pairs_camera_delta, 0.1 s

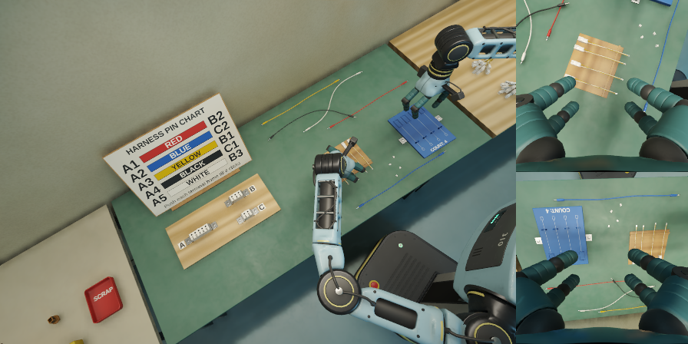R 499 -197 913, 10 52 85, -88 45 -17, 57, tips 19 -35 119, 19 38 123, -19 38 123, -19 -38 123. L 284 -29 975, 44 -6 90, 76 56 -33, 59, tips 19 36 121, 19 -39 124, -19 -39 124, -19 39 124. Base. Camera 1056, -12 -39 -92

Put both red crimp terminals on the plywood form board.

R: position x=-2 y=-7 z=+26 rotation rx=-3.1 ry=+5.1 rz=+11.3 grip=-16 thumb thumb_x=+0 thumb_y=+6 thumb_z=-6 index index_x=+0 index_y=-10 index_z=-11 middle middle_x=+0 middle_y=-10 middle_z=-11 ring ring_x=+0 ring_y=+10 ring_z=-11 | L: position x=+1 y=+1 z=+3 rotation rx=+0.0 ry=-0.1 rz=+0.0 grip=-21 thumb thumb_x=+0 thumb_y=-10 thumb_z=-10 index index_x=+0 index_y=+12 index_z=-13 middle middle_x=+0 middle_y=+12 middle_z=-13 ring ring_x=+0 ring_y=-12 ring_z=-13
